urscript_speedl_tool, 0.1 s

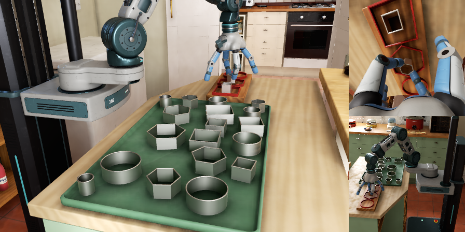R 208 319 1191, 7 100 1, -22 0 98, 28, tips 0 -24 157, 97 0 155, 0 23 157, -97 0 156. Base. Camera 383, -1 38 93, 100 3 0

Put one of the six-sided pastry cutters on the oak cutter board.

speedl(in_tool([0.006, -0.002, 0.008, 0.00, 0.00, 0.00]), a=5)
rq_move(234)
set_thumb([0.000, 0.000, 0.000])
set_index([0.000, 0.000, 0.000])
set_middle([0.000, 0.000, 0.000])
set_ring([0.000, 0.000, 0.000])
set_base([0.000, 0.000, 0.00])
